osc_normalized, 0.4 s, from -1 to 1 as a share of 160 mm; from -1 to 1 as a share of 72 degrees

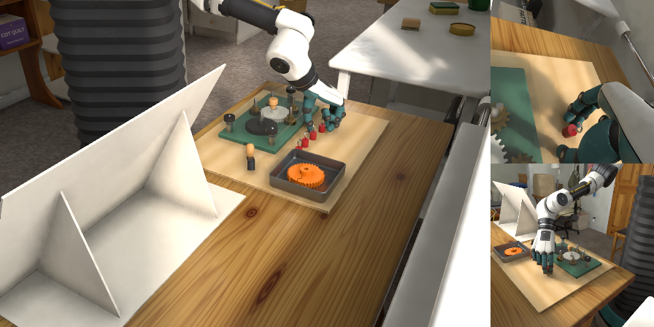R 516 -477 23, 0 0 -100, 96 28 0, 30, tips 15 24 124, 24 69 125, 6 69 125, -10 40 66, -21 39 60. Base. Camera 305 -1421 550, 3 83 -56, 100 -3 1

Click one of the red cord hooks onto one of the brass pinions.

[0.000, 0.000, 0.000, 0.000, 0.000, 0.000, 0.94, 0.011, 0.123, -0.026, -0.005, -0.077, -0.015, -0.003, -0.071, -0.018, 0.000, 0.000, -0.019, 0.001, 0.000, -0.017, 0.000, 0.000, 0.000]
